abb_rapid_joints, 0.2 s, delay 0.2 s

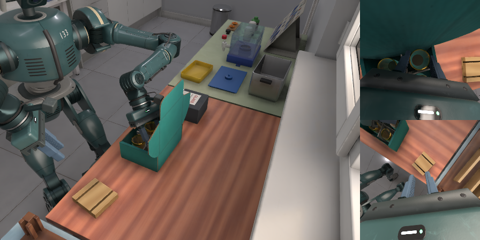R joints 86 47 -60 93 -82 94 -17, 513 -192 223, 16 40 -90, 90 -43 -3, 28. L joints 86 34 -88 105 -127 78 70, 552 100 93, 57 -3 -82, -7 -100 -1, 48. Torso joints 267. Base. Camera 1046 -348 733, -51 58 -63, 72 69 5
T_ROB_R: MoveAbsJ [85.5,47.4,-59.6,92.6,-82.0,93.6,-17.4], vmax, fine, tool0;
T_ROB_R: g_MoveTo 27.6;
T_ROB_L: MoveAbsJ [85.5,33.7,-87.7,105.1,-126.5,78.3,70.3], vmax, fine, tool0;
T_ROB_L: g_MoveTo 48.5;
Set_torso [266.7];
Set_base [0.0,0.0,0.0];

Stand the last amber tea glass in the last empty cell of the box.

T_ROB_R: MoveAbsJ [85.4,47.5,-59.6,92.7,-82.0,93.5,-17.4], vmax, fine, tool0;
T_ROB_L: MoveAbsJ [83.4,33.7,-90.5,104.7,-129.7,75.3,72.2], vmax, fine, tool0;
T_ROB_L: g_MoveTo 63.5;
Set_torso [268.1];
Set_base [-0.1,-0.2,0.0];
